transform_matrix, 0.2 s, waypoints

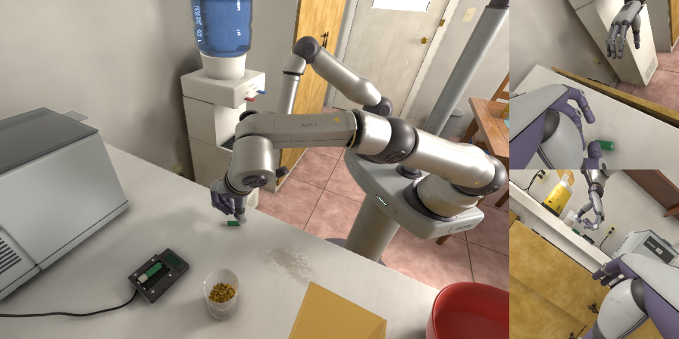R 579 -162 121, 36 38 -85, 59 62 52, 106, tips 17 -12 136, 28 115 137, 5 116 138, -18 116 134. L 680 129 218, 0 12 -99, -35 93 11, 9, tips 17 -29 113, 25 -73 114, 6 -36 98, -11 -31 88. Camera 747 550 700, -22 -76 -61, -97 25 3
right matrix: -0.722 0.590 0.362 0.579 0.692 0.616 0.376 -0.162 -0.001 0.522 -0.853 0.121; gripper: 0.106; thumb: 0.017 -0.012 0.136; index: 0.028 0.115 0.137; middle: 0.005 0.116 0.138; ring: -0.018 0.116 0.134
left matrix: -0.937 -0.349 0.001 0.680 -0.347 0.931 0.115 0.129 -0.041 0.107 -0.993 0.218; gripper: 0.009; thumb: 0.017 -0.029 0.113; index: 0.025 -0.073 0.114; middle: 0.006 -0.036 0.098; ring: -0.011 -0.031 0.088

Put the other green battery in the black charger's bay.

right thumb: 0.016 -0.012 0.136; index: 0.029 0.116 0.137
left matrix: -0.970 -0.230 0.082 0.683 -0.224 0.972 0.071 0.130 -0.096 0.051 -0.994 0.215; thumb: 0.018 -0.029 0.113; middle: 0.005 -0.036 0.098
